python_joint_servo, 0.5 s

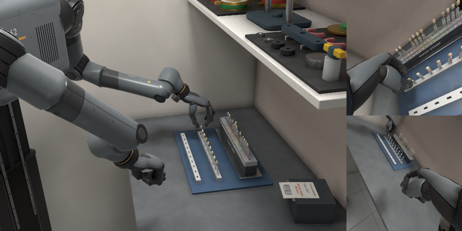R joints 92 47 -120 103 -118 9 -145, 442 -18 158, 1 0 -100, 46 89 0, 0, tips 36 77 95, 30 110 121, 6 41 65, -13 37 59. L joints -27 28 7 105 5 -47 41, 391 521 85, 6 3 -100, -81 -58 -7, 24, tips 24 -29 124, 25 -64 124, 6 -76 125, -15 -76 121. Torso joints 877. Base. Camera 890 -783 804, -38 81 -44, 91 41 -4
right.servo_j([1.614, 0.822, -2.095, 1.802, -2.060, 0.165, -2.530])
right.gripper.move(0.000)
right.move_thumb(0.036, 0.077, 0.095)
right.move_index(0.030, 0.110, 0.121)
right.move_middle(0.006, 0.041, 0.065)
right.move_ring(-0.013, 0.037, 0.059)
left.servo_j([-0.466, 0.489, 0.122, 1.831, 0.090, -0.813, 0.712])
left.gripper.move(0.024)
left.move_thumb(0.024, -0.029, 0.124)
left.move_index(0.025, -0.064, 0.124)
left.move_middle(0.006, -0.076, 0.125)
left.move_ring(-0.015, -0.076, 0.121)
torso.move(0.877)
base.move(0.000, 0.000, 0.000)

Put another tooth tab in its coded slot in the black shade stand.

right.move_index(0.029, 0.110, 0.121)
right.move_middle(0.006, 0.040, 0.065)
left.servo_j([-0.436, 0.455, 0.103, 1.731, 0.049, -0.738, 0.713])
left.move_middle(0.006, -0.075, 0.125)
left.move_ring(-0.016, -0.076, 0.121)
